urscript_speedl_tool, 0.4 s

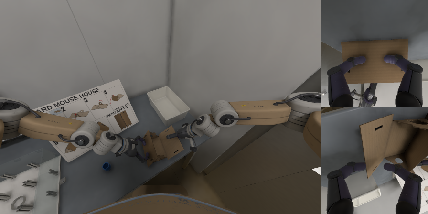R 73 544 284, -43 87 25, -88 -35 -31, 38, tips 0 -26 128, 0 28 130. L -71 572 228, 58 79 21, -33 0 94, 40, tips 0 29 130, 0 -27 130. Base. Camera 607, 0 73 69, 100 0 0

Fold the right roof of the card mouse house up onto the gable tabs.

speedl(in_tool([-0.018, 0.117, -0.042, -0.31, 0.00, 0.13]), a=5) # right
rq_move(184) # right
set_thumb([0.000, -0.002, 0.003]) # right
set_index([0.000, 0.000, 0.000]) # right
speedl(in_tool([0.000, 0.000, 0.000, 0.00, 0.00, 0.00]), a=5) # left
rq_move(173) # left
set_thumb([0.000, 0.000, 0.000]) # left
set_index([0.000, 0.000, 0.000]) # left
set_base([0.000, 0.000, 0.000])
